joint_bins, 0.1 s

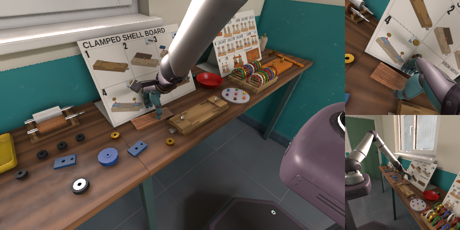R joints -48 51 -31 104 -27 -1 68, 561 178 44, 0 0 -100, 99 -11 0, 63, tips 15 8 125, 21 86 126, 4 86 125, -12 87 122, -28 88 109. Torso joints 640. Base. Camera 125 453 446, 59 -50 -64, -63 -77 2

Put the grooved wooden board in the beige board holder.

126 133 125 128 130 123 129 168 128 128 128 128 128 128 128 128 128 128 128 128 128 128 128 128 128 128 128
